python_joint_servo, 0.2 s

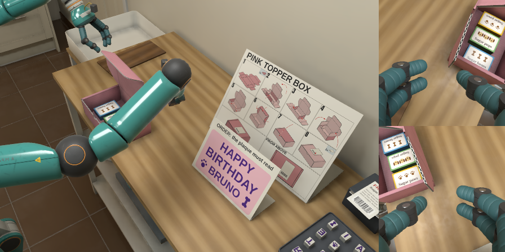R joints 83 42 -28 46 87 -93 36, 652 -193 201, 13 57 -81, 95 -29 -5, 34, tips 0 -26 146, 12 25 147, -12 25 147. L joints 78 53 -38 68 95 -82 55, 630 196 203, 24 -53 -82, -89 -45 3, 33, tips 0 26 145, 12 -25 147, -12 -25 146. Torso joints 474. Base. Camera 240 -939 912, 41 60 -69, 83 -56 0
right.servo_j([1.451, 0.727, -0.490, 0.806, 1.521, -1.630, 0.628])
right.gripper.move(0.034)
right.move_thumb(0.000, -0.026, 0.146)
right.move_index(0.012, 0.025, 0.147)
right.move_middle(-0.012, 0.025, 0.147)
left.servo_j([1.365, 0.928, -0.661, 1.183, 1.660, -1.430, 0.963])
left.gripper.move(0.033)
left.move_thumb(0.000, 0.026, 0.145)
left.move_index(0.012, -0.025, 0.147)
left.move_middle(-0.012, -0.025, 0.146)
torso.move(0.474)
base.move(0.000, 0.000, 0.000)

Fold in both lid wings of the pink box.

right.servo_j([1.450, 0.727, -0.489, 0.808, 1.521, -1.630, 0.629])
left.servo_j([1.378, 0.919, -0.671, 1.163, 1.657, -1.449, 0.976])
left.move_thumb(0.000, 0.025, 0.145)
left.move_index(0.012, -0.026, 0.147)
